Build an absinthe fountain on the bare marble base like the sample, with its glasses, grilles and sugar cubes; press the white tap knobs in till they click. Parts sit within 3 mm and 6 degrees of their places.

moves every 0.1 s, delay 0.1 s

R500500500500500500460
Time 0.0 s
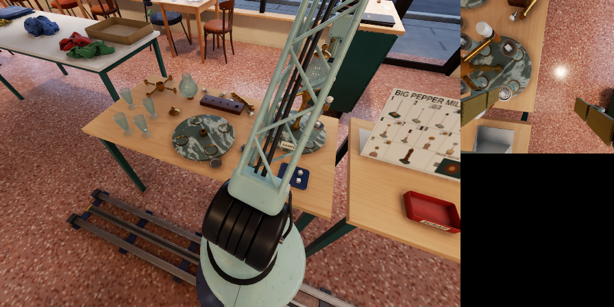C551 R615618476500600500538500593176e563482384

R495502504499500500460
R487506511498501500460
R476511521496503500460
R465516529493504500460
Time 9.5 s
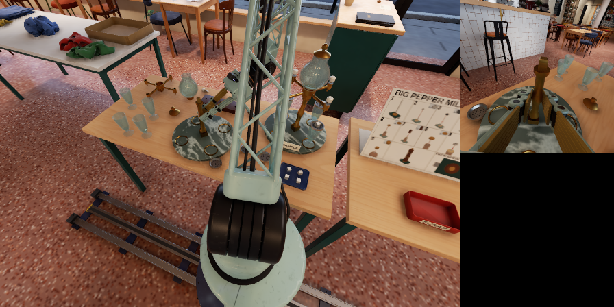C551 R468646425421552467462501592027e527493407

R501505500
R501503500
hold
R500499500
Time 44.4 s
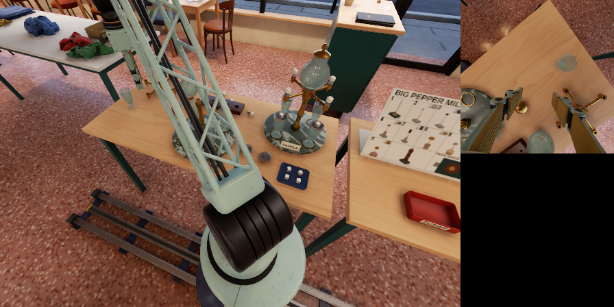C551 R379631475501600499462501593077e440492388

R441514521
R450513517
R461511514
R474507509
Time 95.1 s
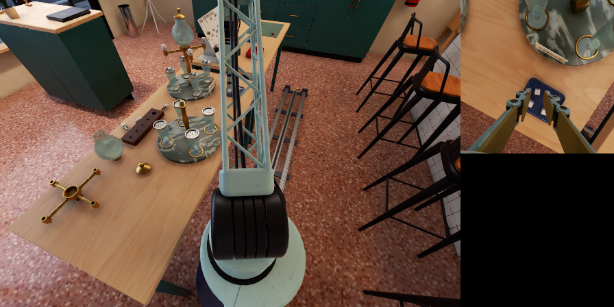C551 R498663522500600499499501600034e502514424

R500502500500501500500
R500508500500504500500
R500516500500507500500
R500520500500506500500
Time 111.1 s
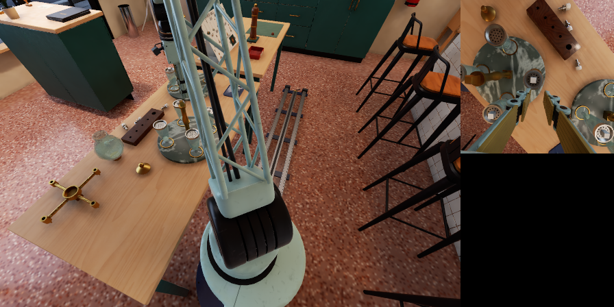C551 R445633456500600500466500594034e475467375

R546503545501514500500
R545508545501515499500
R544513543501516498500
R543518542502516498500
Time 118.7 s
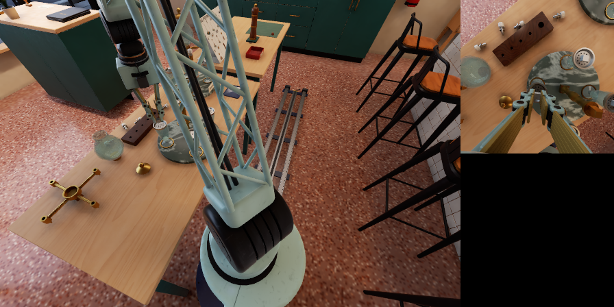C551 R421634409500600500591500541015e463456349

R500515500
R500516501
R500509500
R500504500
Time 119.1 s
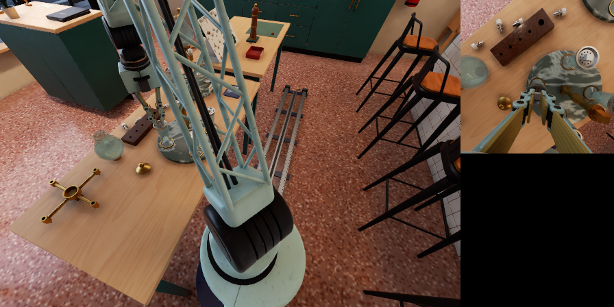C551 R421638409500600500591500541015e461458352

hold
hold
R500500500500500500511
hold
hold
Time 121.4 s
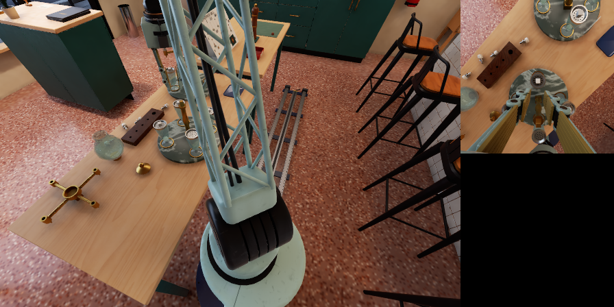C551 R439616444499600498597501524034e476457358

R533526553503508499500
R535527551503508499500
R537526550502508499500
R537527550502508499500
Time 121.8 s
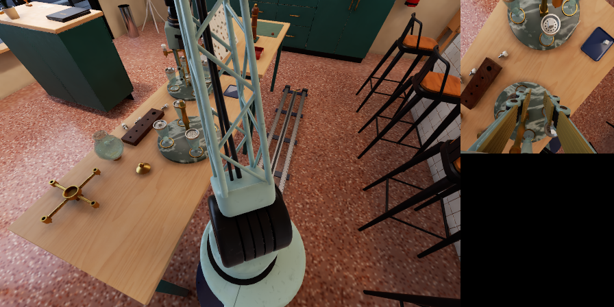C551 R452626465499600498599501513034e479467376

R538527549502508499500
R540526548503508499500
R541526547503508499500
R542526546503508499500
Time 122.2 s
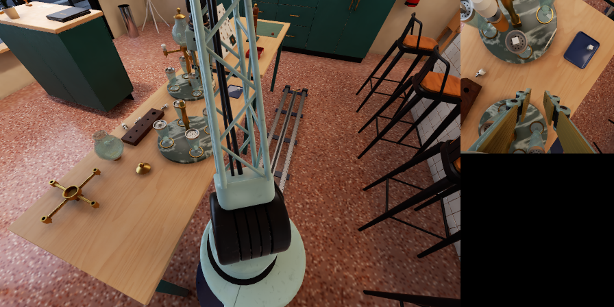C551 R468636484499600498600501502034e485478392

R542527546502508499500
R543527545502507499500
R544527545502507499500
R546527543502507499500
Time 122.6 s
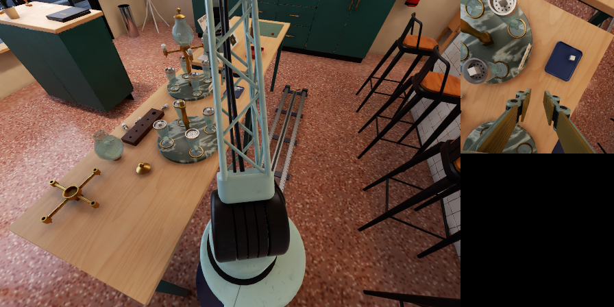C551 R484647503499600498600501492034e494492407

R546527543502506499500
R544526541503505499500
R541524538503505499500
R535521531
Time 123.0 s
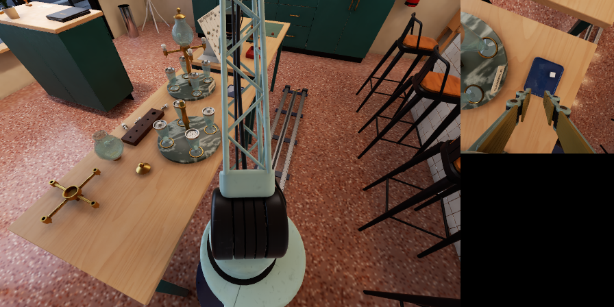C551 R502656520499600498599501484034e504507420

R528517525502503499500
R519512517
R512508511
R505504505
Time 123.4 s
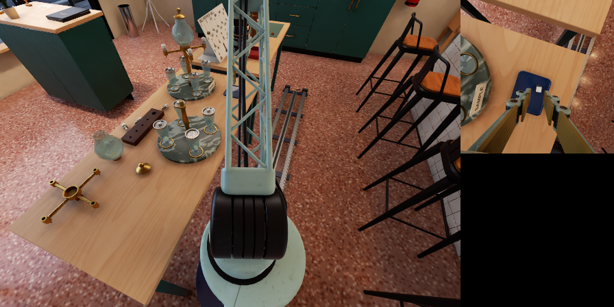C551 R512662529499600498598501480034e510519427

hold
hold
hold
R500509500501498500500
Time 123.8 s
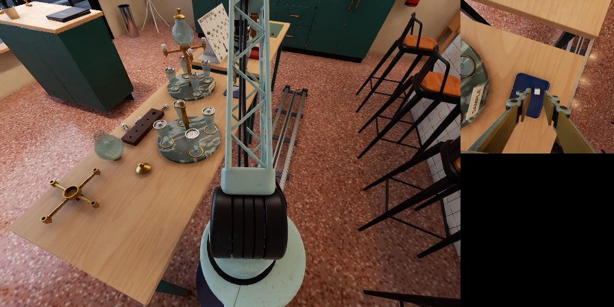C551 R513663530500600500598500480034e511520427

R500518501500496500500
R501523501
R500519500500498500500
R500513499
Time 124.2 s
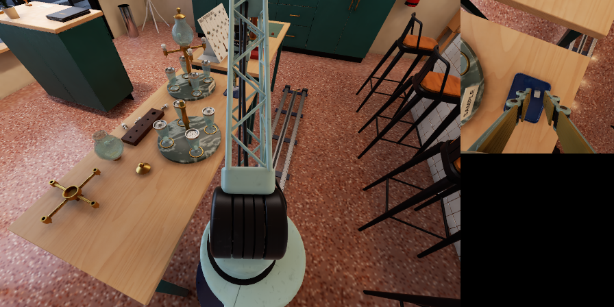C551 R513669530500600499599500484034e511523429

R500510500
hold
R500501500
R500499500500500500476
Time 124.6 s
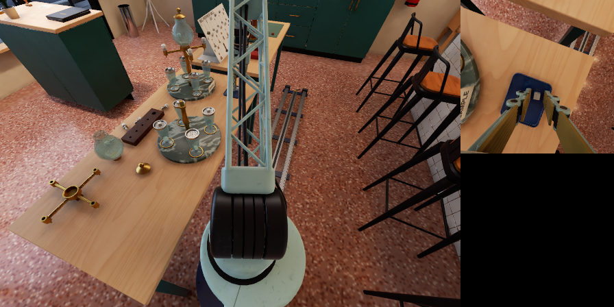C551 R513673530500600500599500485034e511525430

R500500500
hold
hold
hold
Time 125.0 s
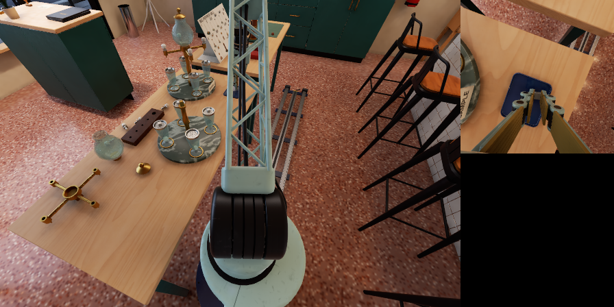C551 R513673530500600500599500485015e511525430

hold
R500500500500500500494
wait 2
R499490499
R498480496
R494469484500498500500
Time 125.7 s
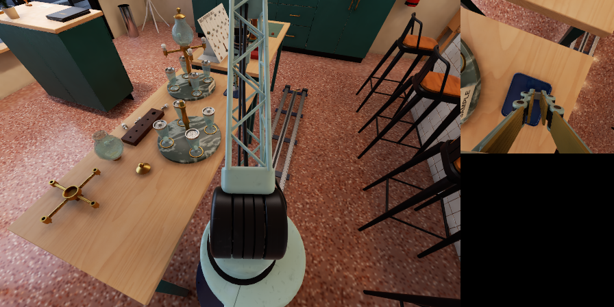C551 R513671529500600500599500485015e511524430

R488467470500497500500
R482464456500496499500
R479463449499495499500
R478465446498494500500
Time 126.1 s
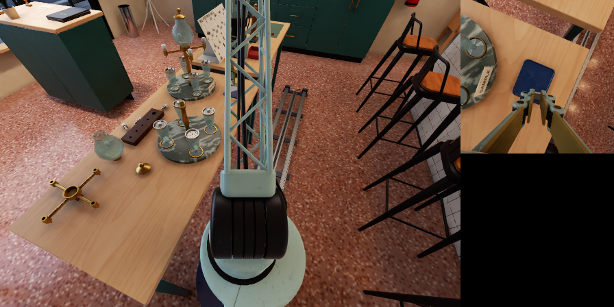C551 R507657516500600503599500489015e508507420

R479465445497493500500
R478466445496492500500
R478466445496492500500
R478468445496492501500
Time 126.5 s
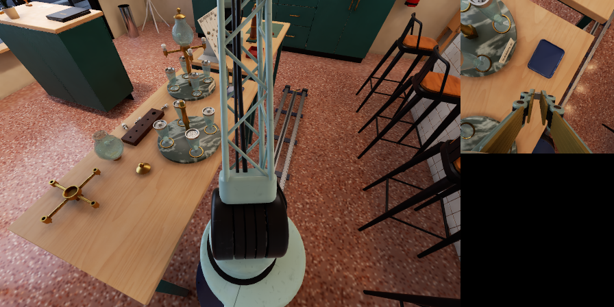C551 R498643494501600503600499499015e503486402

R478471444497492501500
R477475442497492500500
R476478441497492500500
R475482440497491500500
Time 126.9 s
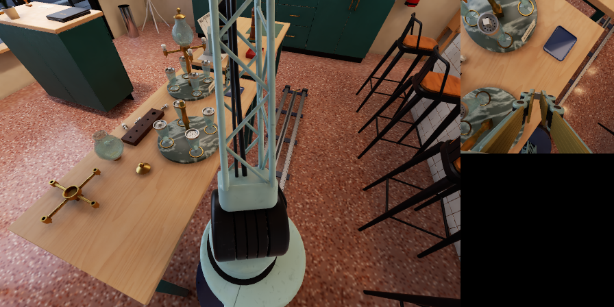C551 R489631471500600503599499511015e499469384

R476485440497491500500
R475490439497491500500
R475494438497492501500
R475499437497492501500
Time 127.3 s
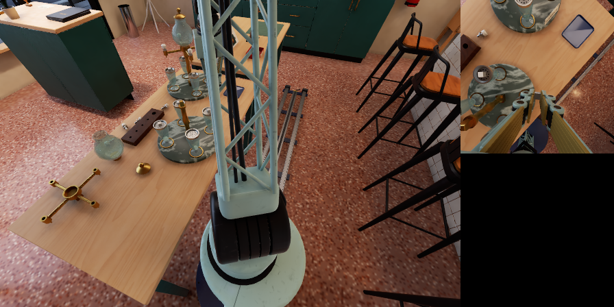C551 R479626446501600503597498523015e494457365

R475503437497492501500
R474506438497492501500
R474507438497493501500
R476508440497494501500
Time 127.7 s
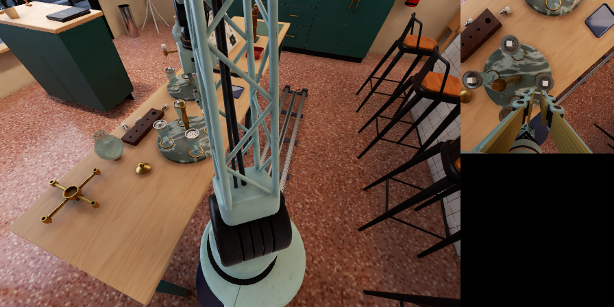C551 R469627420501600503594498533015e490450350

R477508443497495501500
R481509453497496501500
R485509464497497501500
R491510478
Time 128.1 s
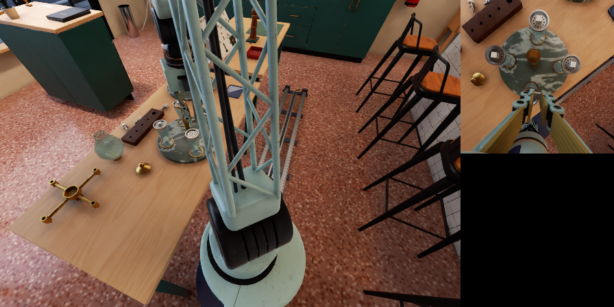C551 R461630399501600503592498540015e486447339

R495510489
R498507496
hold
hold
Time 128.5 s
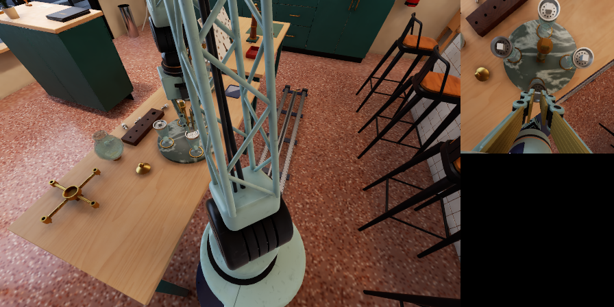C551 R459634394500600500592500540015e483447339

hold
R500508501
R500514501
R499516501
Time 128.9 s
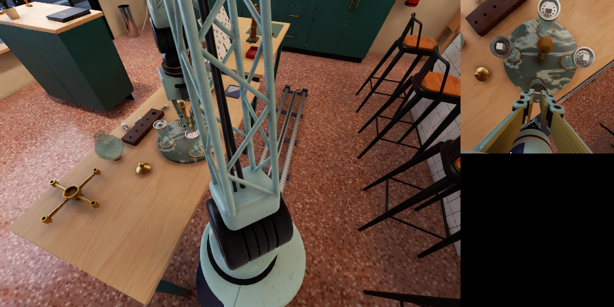C551 R459636394500600500592500540015e483448341

R500510499
hold
R500501500
hold
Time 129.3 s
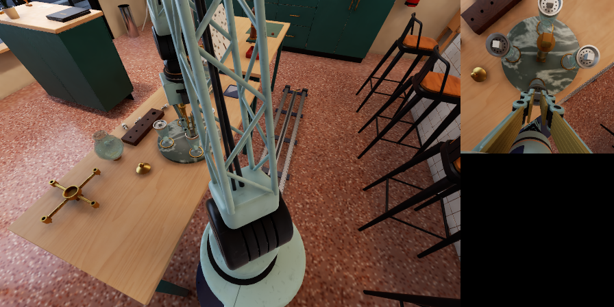C551 R459639394500600500592500540015e481450345

hold
R500500500500499500511
hold
R500500500500500500500
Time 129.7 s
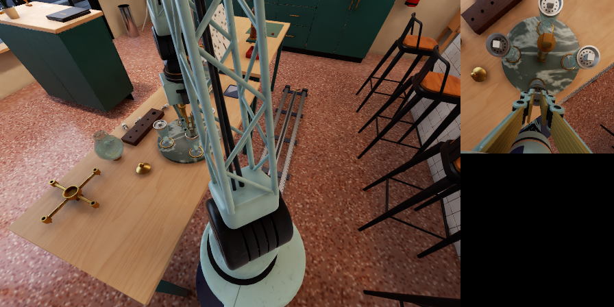C551 R459639394500600500591500541015e481450345

hold
hold
hold
R499492500
R496484498500500500540
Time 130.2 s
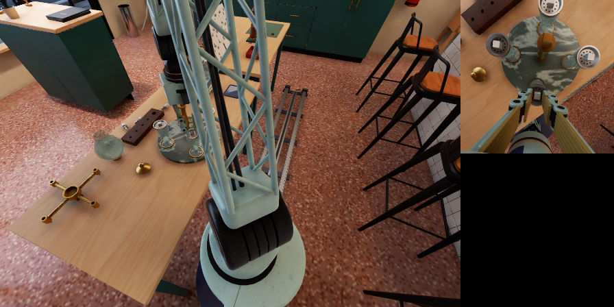C551 R459639394500600500591500541026e481450345

R484480492500500500540
R470484485500500500540
R455487479500500500540
R448490474
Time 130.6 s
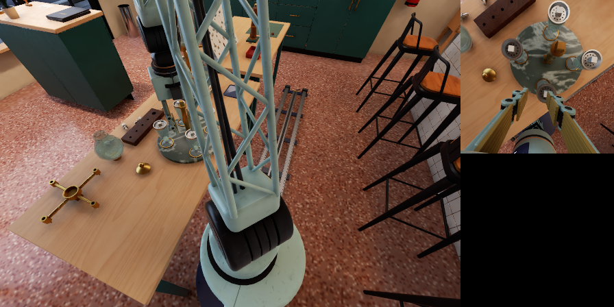C551 R450632390501600501591499540056e481447337

R442491473499501501500
R442492472
R441494472
R442499471
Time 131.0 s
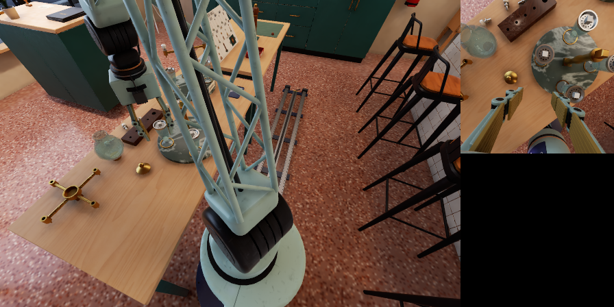C551 R427628379502600502592497540075e471446328

R441503471
R442507471498501503500
R442511472
R443514472498501503500
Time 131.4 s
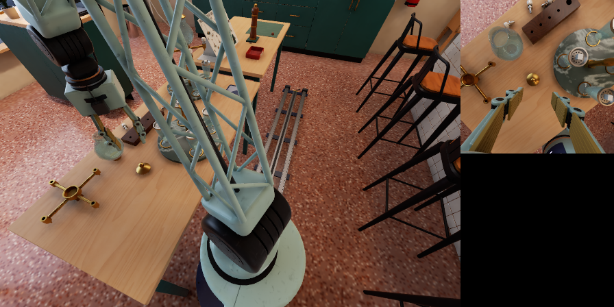C551 R404629368502600502592497539075e459448324

R443517472
R443519472
R444521473498501502500
R445524474
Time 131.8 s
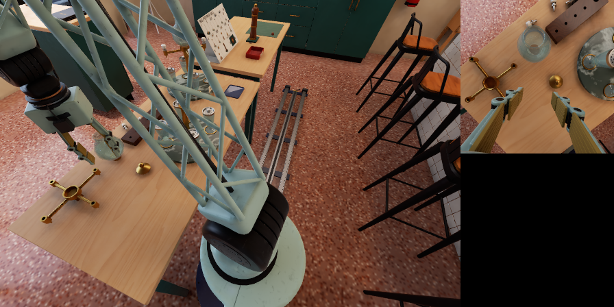C551 R381636356502600502592497538075e442454322

R446526474
R447527474499500503500
R450526476
R454524478499501503500
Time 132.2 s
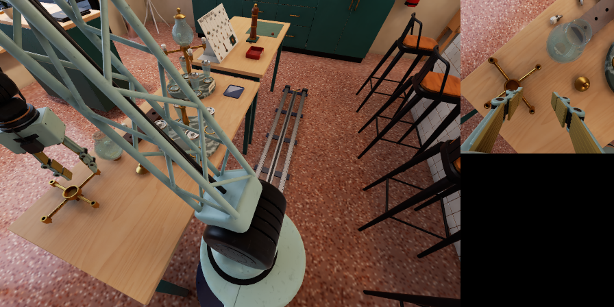C551 R359646346503600501593497537075e423464320

R462521482
R470517486
R480512491
R488507494
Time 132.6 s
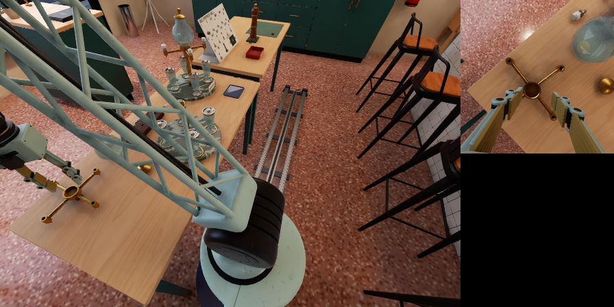C551 R345653339502600501593498536075e410473317

R495504497
R498501499
hold
hold
